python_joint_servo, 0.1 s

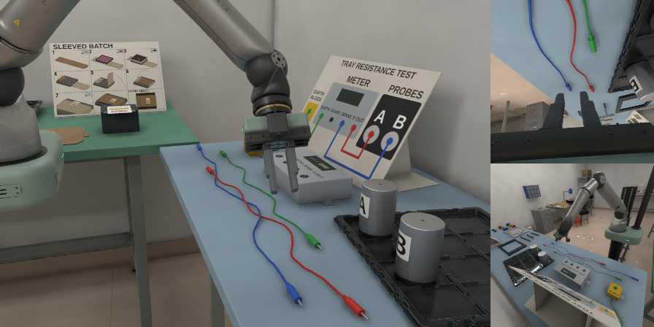R joints 33 41 11 95 -63 50 -56, 525 -376 914, -7 -62 -78, 97 -22 9, 23. Torso joints 508. Camera 253 -1042 1192, 28 91 -32, 96 -29 0
arm.servo_j([0.577, 0.720, 0.186, 1.662, -1.105, 0.873, -0.973])
arm.gripper.move(0.023)
torso.move(0.508)

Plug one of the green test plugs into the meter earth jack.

arm.servo_j([0.520, 0.810, 0.153, 1.606, -1.217, 0.844, -0.994])
